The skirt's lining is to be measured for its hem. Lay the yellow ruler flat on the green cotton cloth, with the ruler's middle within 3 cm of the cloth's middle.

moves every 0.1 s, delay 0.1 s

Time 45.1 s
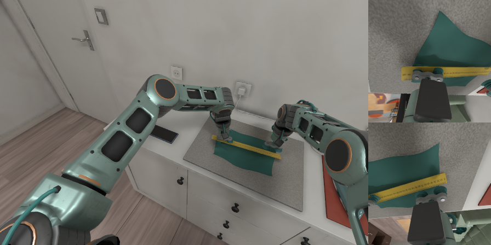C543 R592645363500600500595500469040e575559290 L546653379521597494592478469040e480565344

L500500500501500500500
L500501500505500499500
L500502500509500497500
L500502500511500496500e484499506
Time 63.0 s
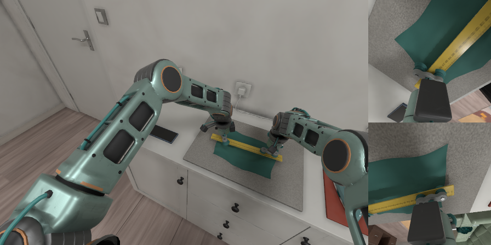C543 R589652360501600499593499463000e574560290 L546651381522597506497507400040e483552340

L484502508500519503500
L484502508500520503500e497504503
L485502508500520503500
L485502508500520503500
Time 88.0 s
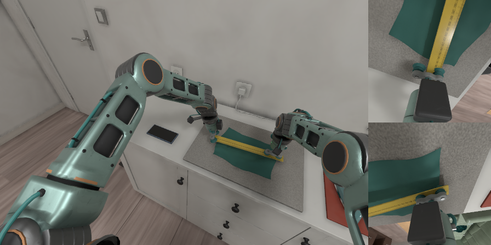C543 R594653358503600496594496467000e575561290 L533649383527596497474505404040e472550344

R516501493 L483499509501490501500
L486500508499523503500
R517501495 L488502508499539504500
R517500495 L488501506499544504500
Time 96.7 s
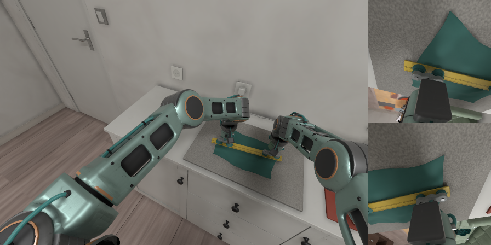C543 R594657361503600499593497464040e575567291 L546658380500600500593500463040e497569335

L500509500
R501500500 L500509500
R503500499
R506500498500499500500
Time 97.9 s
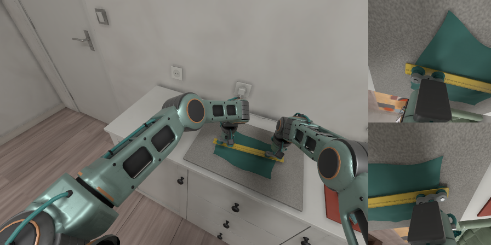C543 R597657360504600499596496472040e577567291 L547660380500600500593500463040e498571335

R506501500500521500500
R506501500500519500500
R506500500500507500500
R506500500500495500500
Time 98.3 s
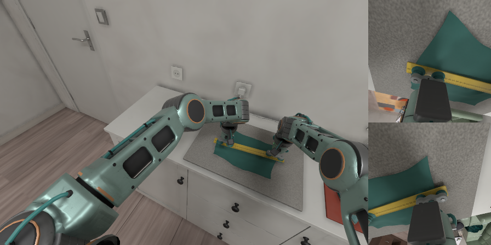C543 R598657360503600499587497450040e578568291 L547660380500600500593500463040e498572336

R506501499500489500500 L498508500
R506501499500488500500
R506501499500491500500
hold
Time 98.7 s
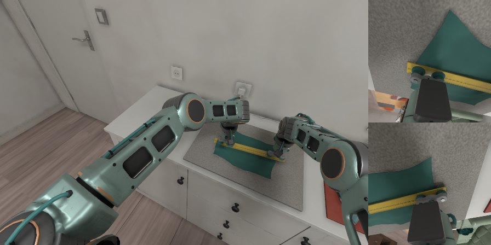C543 R599657360504600499592496462040e578567291 L547660380500600500593500463040e498571335

R504501499
hold
hold
hold
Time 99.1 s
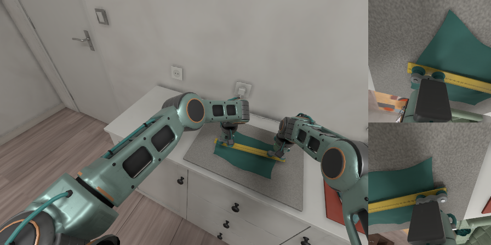C543 R599657360504600499593496463040e578567291 L547660380500600500593500463040e498571336

hold
hold
hold
hold
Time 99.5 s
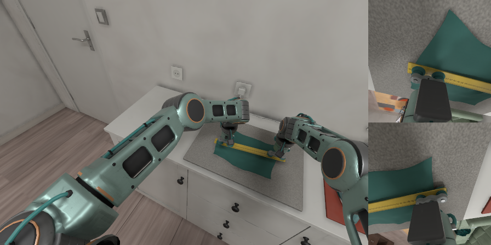C543 R599657359504600499593496463040e578567291 L547660380500600500593500463040e498571336

hold
hold
hold
hold
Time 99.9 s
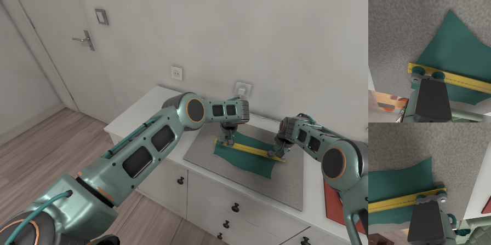C543 R599657359504600499593496463040e578567291 L547660380500600500593500463040e498571336

hold
hold
hold
hold
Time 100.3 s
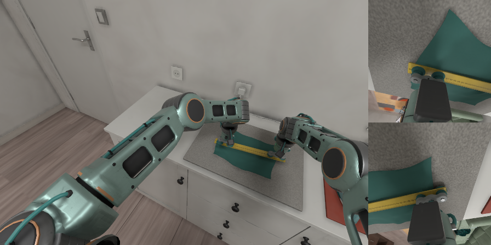C543 R599657359504600499593496464040e578567291 L547660380500600500593500463040e498571336

hold
hold
hold
hold
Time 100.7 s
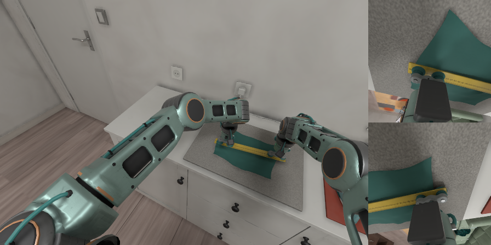C543 R599657359504600499593496464040e578567291 L547660380500600500593500463040e498571336

hold
hold
hold
hold
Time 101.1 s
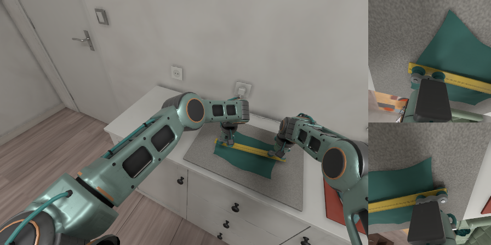C543 R599657359504600499593496464040e578567291 L547660380500600500593500463040e498571336

hold
hold
hold
hold
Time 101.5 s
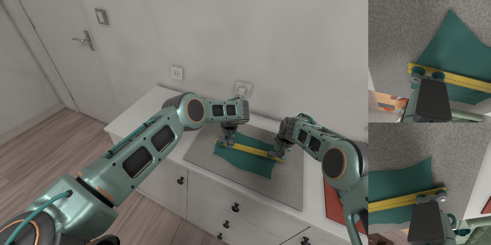C543 R599657359504600499593496464040e578567291 L547660380500600500593500463040e498571336

L498508501500499500500
hold
hold
hold
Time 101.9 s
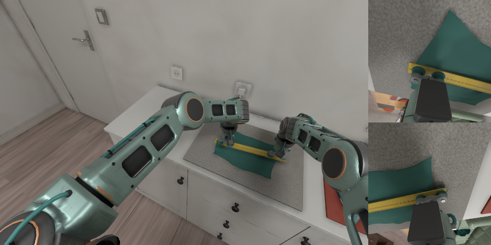C543 R599657359504600499593496464040e578567291 L547660380500600501593500463040e498571336

hold
hold
hold
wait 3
R500502501 L498504501
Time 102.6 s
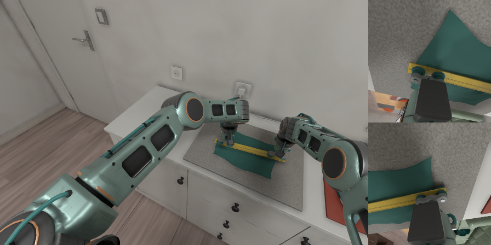C543 R599657359504600499593496464040e578567291 L547660380500600501593500463040e498571336

R499502501 L498499501
R499501501 L498495501
L499493501
hold
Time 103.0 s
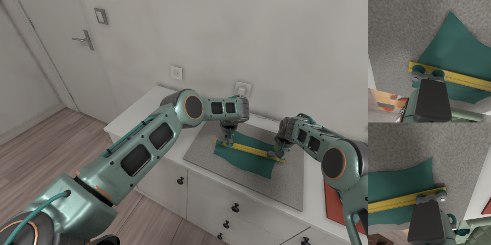C543 R599657359503600499593496464040e578566290 L546658380500600501593500464040e497569336

L500499500
hold
hold
L500500500500500500460
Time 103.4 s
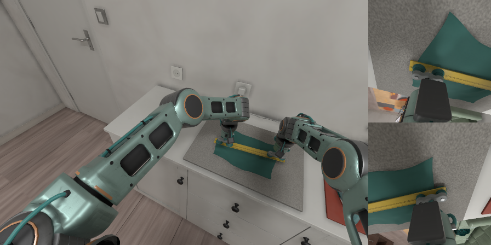C543 R599657359503600499593497464040e578566290 L546658380500600500593500464040e497569336

hold
hold
hold
hold
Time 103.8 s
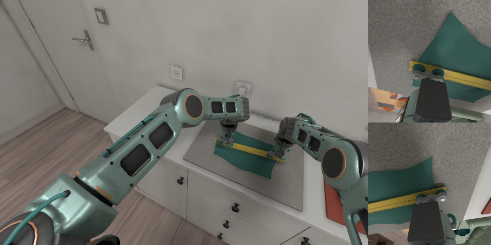C543 R599657359503600499593497464040e578566290 L546658380500600500593500464000e497569336

hold
hold
hold
hold
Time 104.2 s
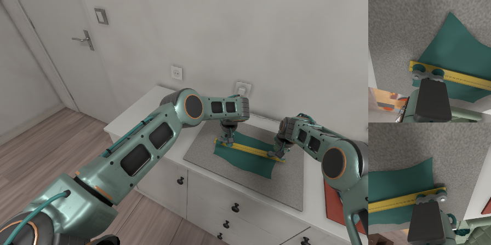C543 R599657359503600499593497464040e578566290 L546658380500600500593500464000e497569336

hold
R498498501 L498496500
R497495501 L497492501
R496491501 L495490502
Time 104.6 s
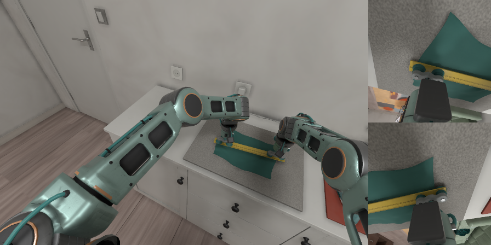C543 R598657359503600499593497464040e578566290 L546657380500600501593500464000e496568336

R496490501500499500500 L493489502
R501492501500494500500 L491492503
R506496499500489500500 L491496504
R510499498500486500500 L491499505
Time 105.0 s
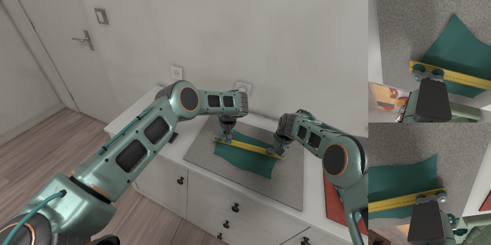C543 R597653360503600499595497469040e577563290 L544653380500600501594500465000e494564337

R511500497500488500500
R511500496500498500500 L492501505
R512500496500510500500
R513500495500517500500 L492501504
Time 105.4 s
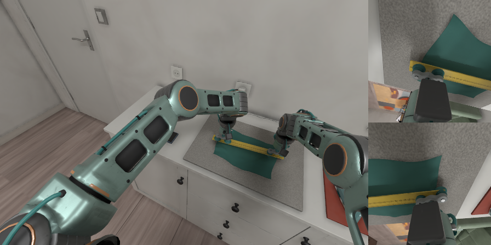C543 R597653360504600499597496478040e576563290 L544652380500600500593501464000e494564337

R513500495500520501500
R512500495501520501500
R512500496501518500500
R512499497500506500500
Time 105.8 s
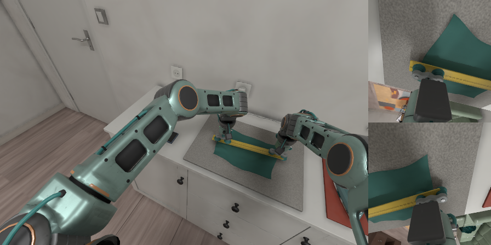C543 R599653358504600499589496454040e578563290 L544653380499600500593501463000e493564337

R513499497500493501500
R513500497500485501500
R513500497500483500500
R513500497501483500500
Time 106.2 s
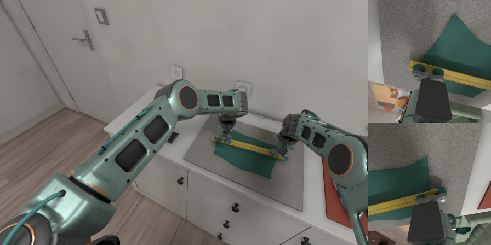C543 R600653358504600498594496465040e578563290 L544653380500600500593501464000e494564337

R512500497501485501500
R512500496500495501500
R512500496500507501500
R512500496501513501500
